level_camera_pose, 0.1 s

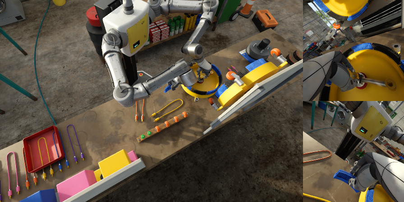R 131 853 541, 0 100 0, -47 0 88, 5, tips 16 38 134, 26 58 135, 6 59 135, -11 47 60. L 374 912 657, 0 100 0, -92 0 39, 12, tips 16 -34 134, 15 -75 136, 7 -48 68, -11 -46 60. Base. Camera 1024, 0 90 44, 100 0 0
R533713385500600500453500588005t500500500i500500500m500500500r500500500 L594728414500600500408500539012t500500500i500500500m500500500r500500500 B500500500

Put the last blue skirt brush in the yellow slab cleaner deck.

R533713385500600500453500588000t494518494i498491497m499492496r500499500 Li500499500
